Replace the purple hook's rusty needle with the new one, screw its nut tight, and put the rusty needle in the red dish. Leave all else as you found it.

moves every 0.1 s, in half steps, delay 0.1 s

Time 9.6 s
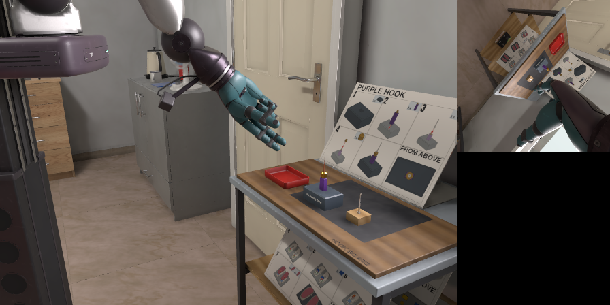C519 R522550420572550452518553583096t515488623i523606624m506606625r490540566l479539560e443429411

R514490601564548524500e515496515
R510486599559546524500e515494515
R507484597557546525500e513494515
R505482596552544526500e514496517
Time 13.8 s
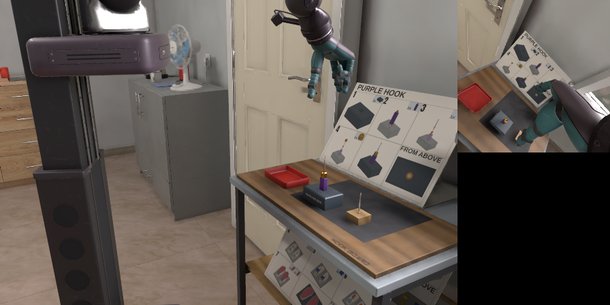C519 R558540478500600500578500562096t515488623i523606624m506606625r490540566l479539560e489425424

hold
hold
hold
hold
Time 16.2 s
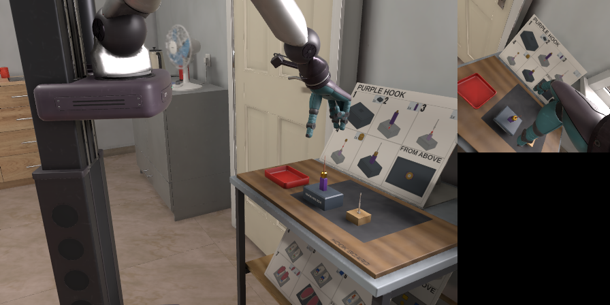C519 R559565478500600500578500562096t515488623i523605624m506606625r490540566l479539560e489449424

R502548490m500488500
R501570487t500512500i501489500m500488500
R500586489t500511500i501489500m500488500
R500592491t500513500i500488500m500488500
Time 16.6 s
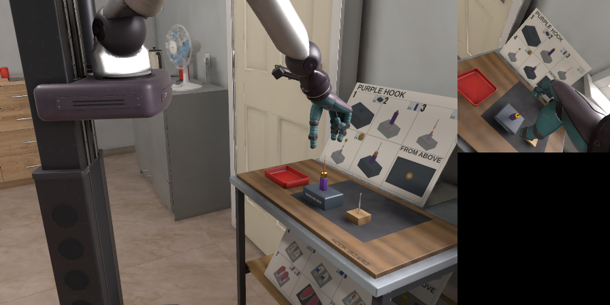C519 R560575476500600500578500562069t515504624i524587626m506589625r490540566l479539560e494456422

R498590495t500513500i500489500m500488500
R498584499t500511500i500488500m500488500
R498568499t500510500i500488500m500488500
R497548501t500509500i500492500m500488500
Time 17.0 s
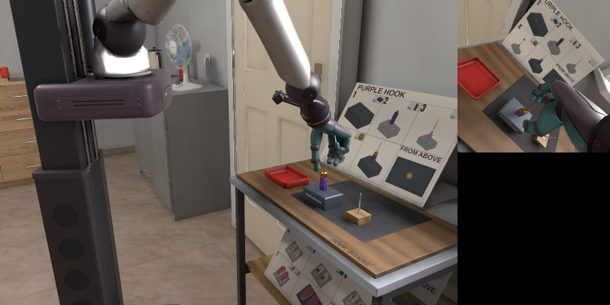C519 R560588475500600500578500562042t515517624i524573626m506575625r490540566l479539560e500464422

R498528499t500510500i500494500m500495500
Rt500503500m500495500
Rt500504500
Rt500502499i500498499m500498499
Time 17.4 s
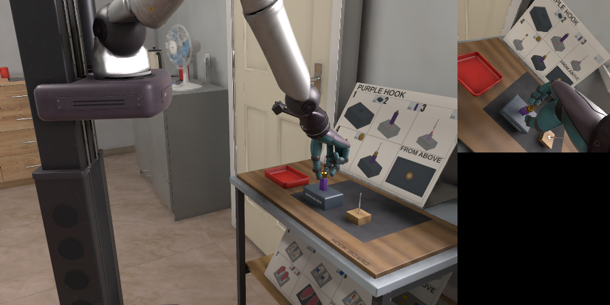C519 R560593475500600500578500562025t515526625i524565626m506566626r490540566l479539560e503468422

Rt501508498i499495498m500496498r500501498l500500498
Rt500502500i499500500m501500500r500501500l501500500
Ri500502501m500501501
Rr500500501l500500501
hold
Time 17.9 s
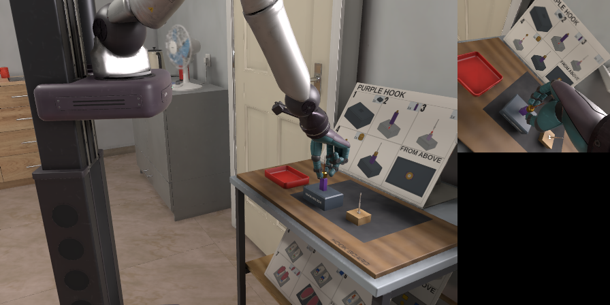C519 R560593476500600500578500562021t515529624i524565626m506565625r490541566l479539560e503468422

hold
R498498499t500505500i500494500m500495500
R498496499500498500500
Rt500505500i500494500m500495500
R497496501500498500500t500504500i500498500m500495500
R497498501500498500500t499500500m500495500
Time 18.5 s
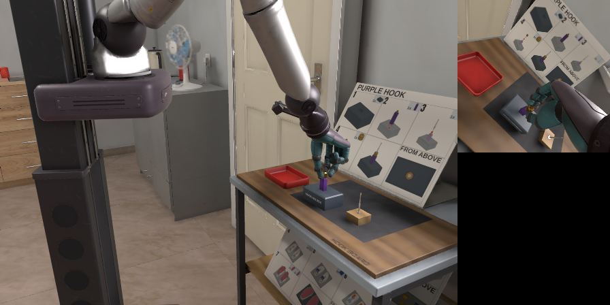C519 R560593475500600500578500563011t515534625i524560626m506560626r490541566l479539560e503469422

R497498501500496500500t500499500m500495500
R498500499500486500500
R498500499500474500500t501508498i499495498m500498498r500500499l500500499
R498500499500448500500t501512497i499493498m500496497r500500497l501500497
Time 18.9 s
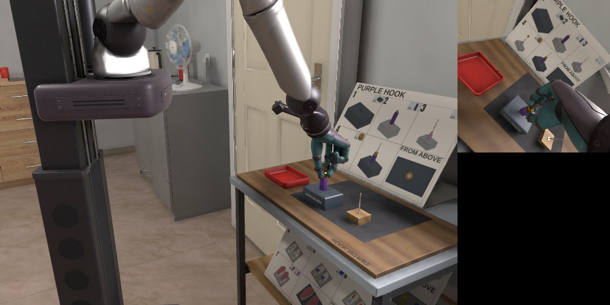C519 R560593476500600500575500567010t515533625i524560626m506556626r490541566l478539560e501472418

R498498499500422500500t501512497i499493498
R501498498500394500500r500500497l501501497e454670416
R501496498500372500500t501512496i499493497m500496498r500500497l501500497
R501496498502360501500t501513496i498492497m500495498l500500498
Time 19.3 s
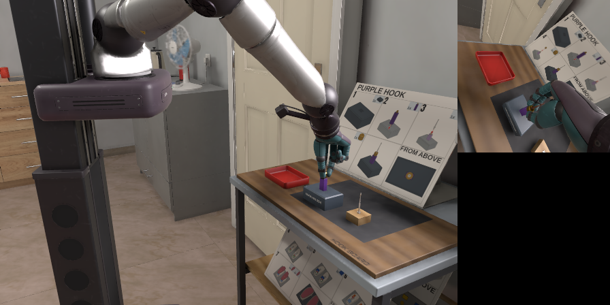C519 R560593476500600499537501593006t516535624i524559626m506555625r490541563l479540556e494496404

R500498500504354502500i498490497r500500497l500500498
R499498502504352502500t500513496l500500498
R498498504502352501500i498489496r500500497l500501498
R497498503499352502500t499512496l500501498
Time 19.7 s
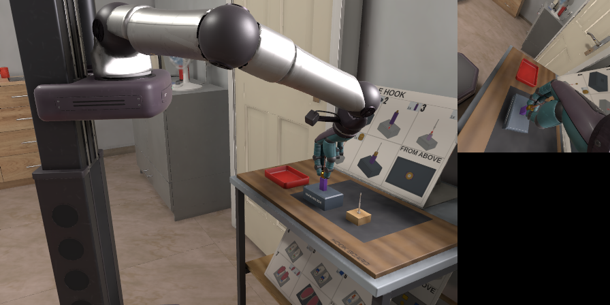C519 R560593476501600500456500590005t517537624i525560626m506555625r491540559l479540553e506508416

R497498503497352501500
R497498503497352501500r499501498l500501499
R497496503497352501500
R497496501497352501500
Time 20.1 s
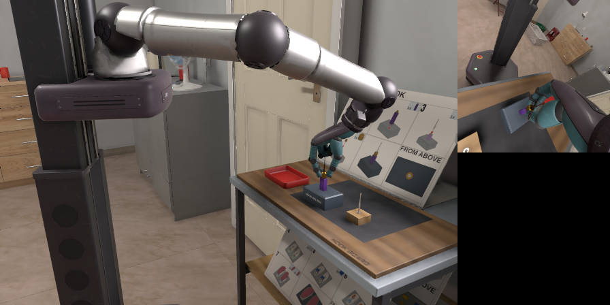C519 R560593477501600501407501536005t516536624i525559626m506555625r490541557l479541552e516508430

R497496501497352501500t500513495r500502499l500501499
R496496500497352501500
R496496498497352501500
R496496498497352501500
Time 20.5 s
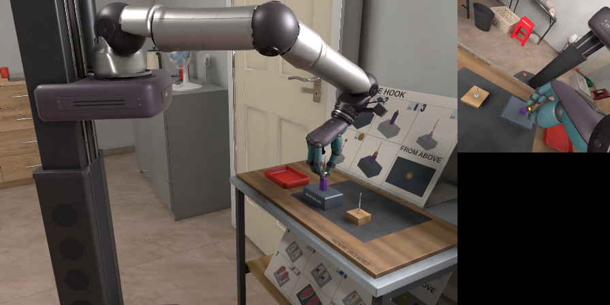C519 R560593477501600500412501453006t516536624i525559626m506555625r490543556l478542551e521503443

R497496497500354500500
R497496497500354500500e488436484
R499496497500354500500
R499496497498352499500
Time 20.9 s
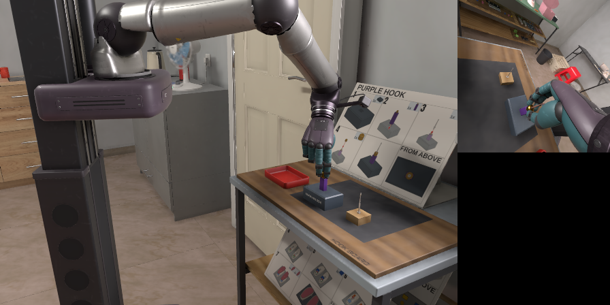C519 R559593477500600501477501403006t515536624i525559625m506555625r490543556l478542551e521493443

R499496497498352499500e468438450
R499496497500352500500
R499496497500354500500
R499496497501354498500e442442428
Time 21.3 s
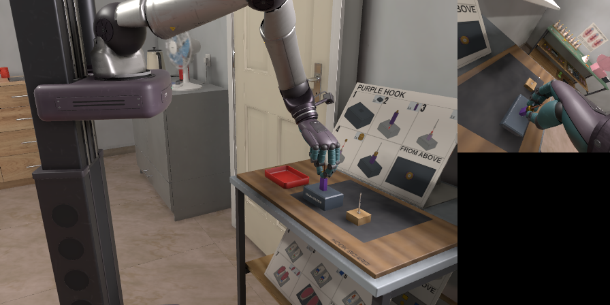C519 R559593476499600500567500425006t515535624i525557625m506554625r490543556l478542551e514479434

R498496499501352498500
R498496499503352499500t501515495i498493498m500497499e436458427
R498496499502352501500
R500496500502352501500
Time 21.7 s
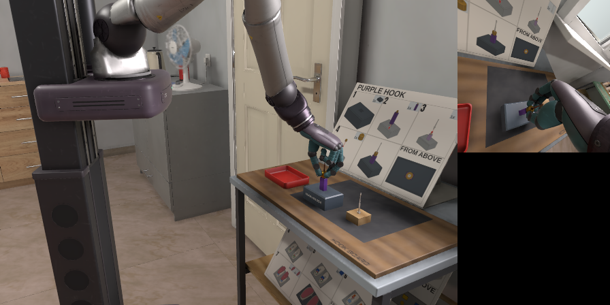C519 R560593476500600499600500501006t515535624i524557625m506554625r490543556l478542551e505471423

R500496500501352498500
R500496500503352499500
R499498497502352501500e509534491
R501498498502352501500
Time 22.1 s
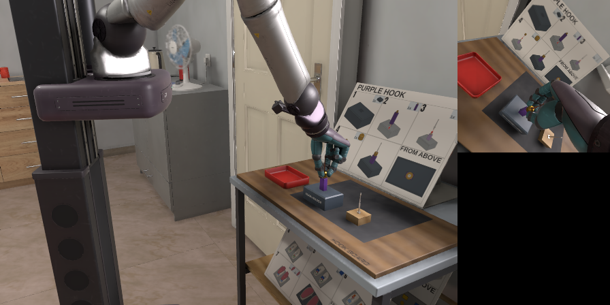C519 R560593476500600499573500569006t515534624i524557626m506554625r490543556l478542551e502471419

R500498500502354501500
R500496500501354503500
R500496500499354502500
R499496502499354502500i498491496
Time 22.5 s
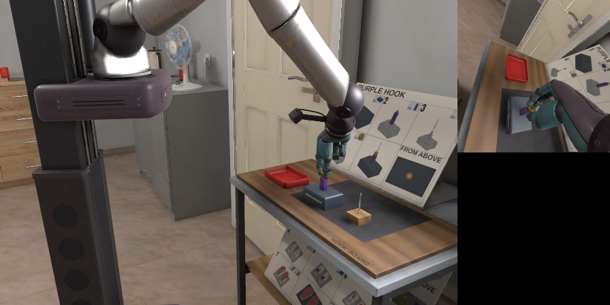C519 R560593476501600500496500600006t515535624i524558626m506554625r490543556l478542551e507479422

R499498502499354502500
R499498502499354502500
R499496502498354504500
R498496504498354504500
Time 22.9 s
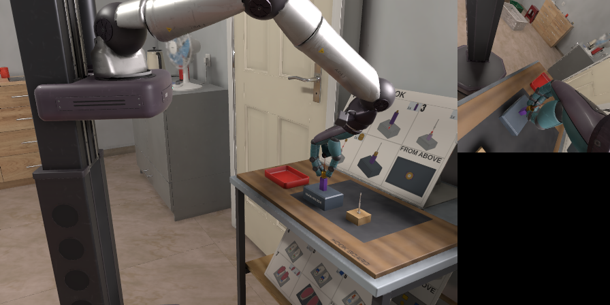C519 R560593476501600500422501563006t515536624i525558625m506555625r490543556l478542551e518488436

R497496503497358501500
R497496501499378502500
R497496501499404502500e509500539
R498498499499442502500
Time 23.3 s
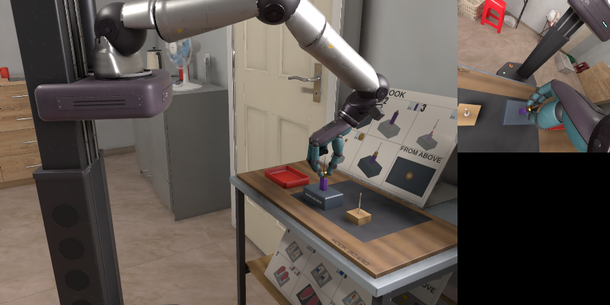C519 R560593477500600500401500487006t515536624i525558625m506555625r490543556l478542551e523489452

hold
hold
hold
hold
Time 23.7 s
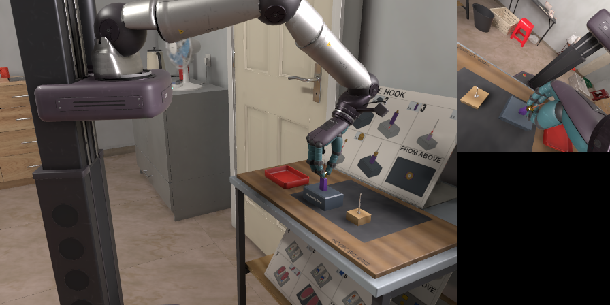C519 R560593477499600500407499462006t515536624i525558625m506555625r490543556l478542551e523490454

Rt501510497i498493498m500497499
R498496499501504498500t500503499i499497499m500499499
R500496500501514498500t500499500i500501500m500501500
R500498500500528500500t500497500i500503500m500503500e498516484
R501498498500554500500t500495500i500504500m500505500
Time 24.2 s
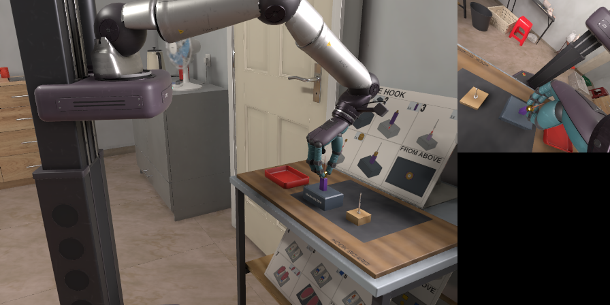C519 R560592477500600500406500466009t515535624i525561626m506556626r490543556l478542551e523489453

R499500497500580500500t500494500i499505499m500509499r500498504l500498504
R498500495500610500500t500497500m500508499r500499504l500499503
R499498497500630500500i499501500m500504500r500498507l501498505
R500498496500644500500l501499502
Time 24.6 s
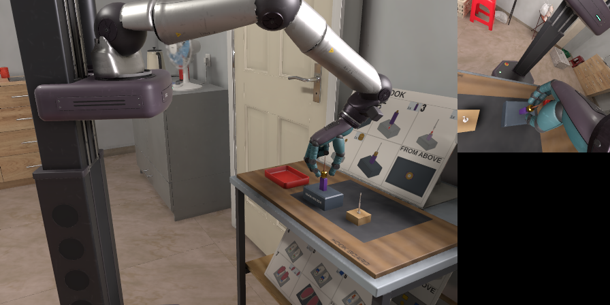C519 R560593476500600500401500514021t515529624i524566625m506565625r490541559l478541554e522492447

R500496496502648501500r500500504l500500502
R498496495503652499500i500499500m500499500r500500502l500500502
R497496497503652499500r500500502
R496498498503652499500l500500502
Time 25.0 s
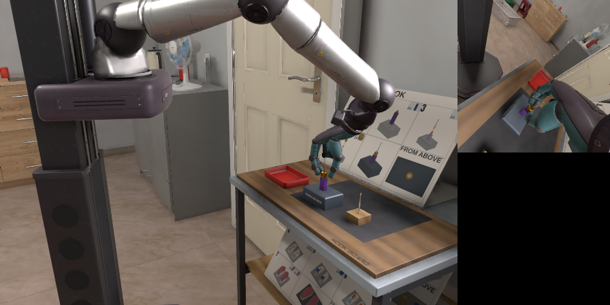C519 R560593476500600499445501583020t515530624i524565625m506565625r490541564l478540557e515489431

R496498498503652499500r500500501l500500502
R495498498503652499500
R493496497501652498500
R493496497501652498500l501499501
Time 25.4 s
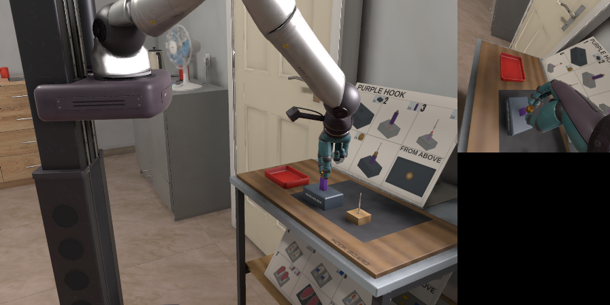C519 R560592476499600500538500592020t515530624i524564625m506564625r490540566l478540559e502476417

R493498497501652498500
R493500497501652498500e525456562
R493500497498652499500e541468580
R493498497497652501500e553486592
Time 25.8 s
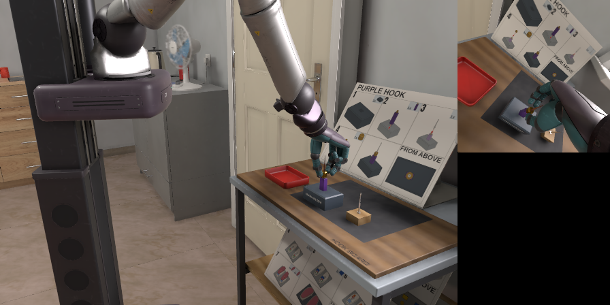C519 R560592476500600502592500540020t515529624i524564625m506564625r490540566l479539560e503469422

R490500498496652500500e559504594
R490498498496652500500e559520594
R488500501495650502500t500501500e556536589
R490500502497650503500e552548580
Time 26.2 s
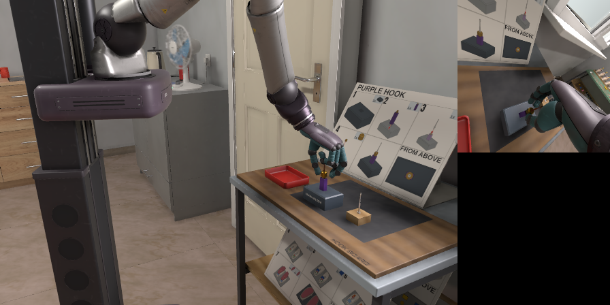C519 R560592476501600502584500446020t515529624i524564625m506564625r490540566l479539560e513470439

R489500504498650504500e546556569
R491500505498652504500e541568556
R493498506498652504500e534572542
R495498506498652504500
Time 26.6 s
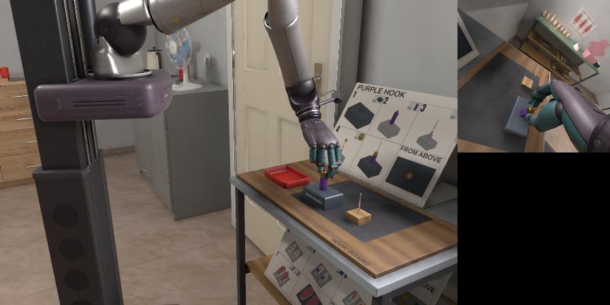C519 R560592476501600501512501401020t515530624i524564625m506564625r490540566l479539560e520480448

R496498505498650504500
R496500505501650503500
R497500503501650503500
R499498502501650503500
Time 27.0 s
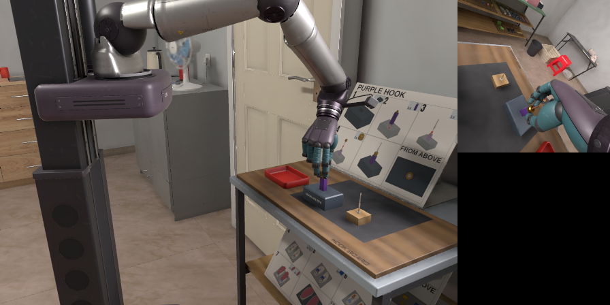C519 R560592477501600500432501427020t515530624i524564625m506564625r490540566l479539560e523491450

R501498498501650503500
R502498496502650501500
R500500496502650501500
R500498496502652501500
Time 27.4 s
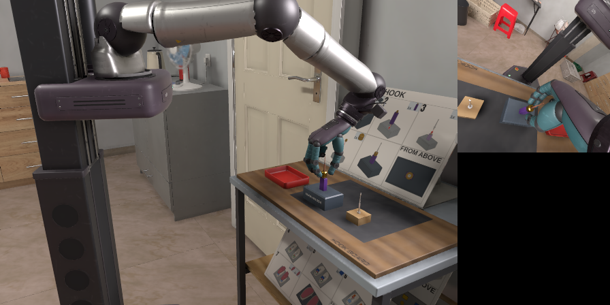C519 R560592477500600500400500504020t515530624i524564625m506564625r490540566l479539560e521498441

R500498496502652501500
R500498496502652501500e430512372
R497498497502650501500e409518361
R497496497503652499500
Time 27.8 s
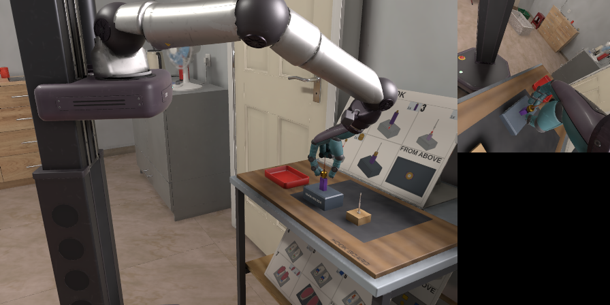C519 R560593476500600499431501572020t515530624i524564625m506564625r490540566l479539560e514499428

R497494497501652498500e403478389
R496496498502652496500e410458412
R496496500502650496500
R494496504503646497500
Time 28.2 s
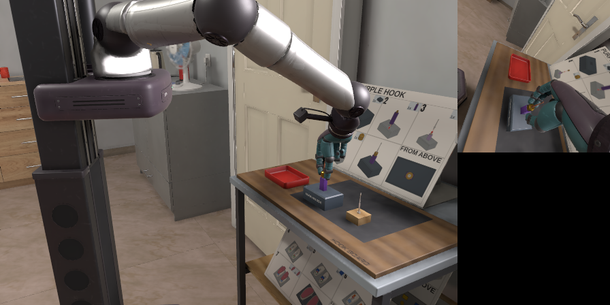C519 R560593475499600498522502598020t515530624i524564625m506564625r490540566l479539560e497494406

R490498507503640497500
R491496505503620497500
R496492498500598496500
R499490493498564495500
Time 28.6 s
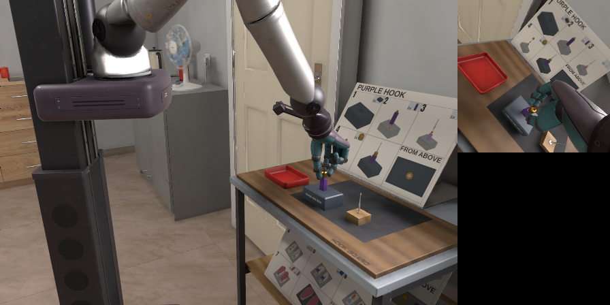C519 R559593477498600501577501564020t515530624i524564625m506564625r490540566l479539560e501473418

R501492492498534495500
hold
hold
hold
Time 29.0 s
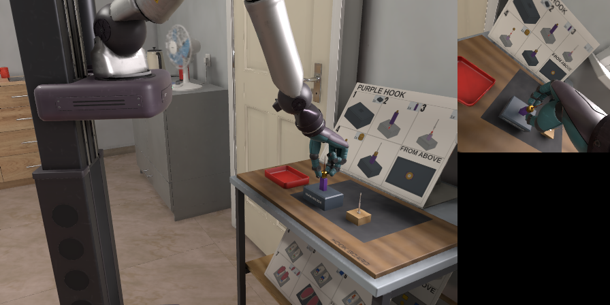C519 R560592475500600500589500546020t515530624i524564625m506564625r490540566l479539560e507462433

hold
hold
Rt500504500i500495500m500496500
R496498500
R496498500500498500500t500504500i500495500m500495500
